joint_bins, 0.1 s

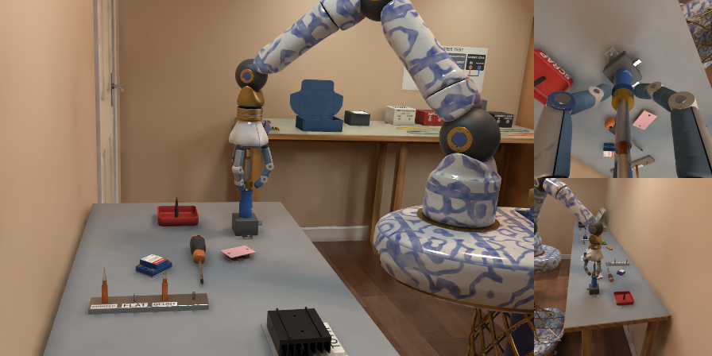R joints 41 34 19 98 -14 51 -140, 490 -218 126, 0 0 -100, -55 83 0, 33, tips 0 -24 146, 21 12 146, -21 12 147. Torso joints 536. Base. Camera 485 1044 458, -3 -97 -25, -100 2 5

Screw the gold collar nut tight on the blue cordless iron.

130 128 131 128 126 129 115 60 128 128 128 128 128 128 128 128 128 128 128 128 128
